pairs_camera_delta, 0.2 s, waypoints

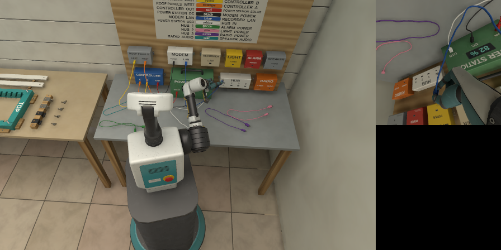R 201 -259 1599, 89 -32 34, -31 15 94, 2, tips 14 33 125, 16 56 126, 7 45 63, -10 43 56, -22 42 51. Base. Camera 2168, 1 -60 -80

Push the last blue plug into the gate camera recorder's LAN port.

position x=-25 y=-20 z=-8 rotation rx=-9.3 ry=+1.7 rz=-12.1 grip=-2 thumb thumb_x=+4 thumb_y=+11 thumb_z=-3 index index_x=+1 index_y=-9 index_z=-3 middle middle_x=+0 middle_y=+0 middle_z=+1 ring ring_x=+0 ring_y=+0 ring_z=+0 little little_x=+1 little_y=+0 little_z=+1
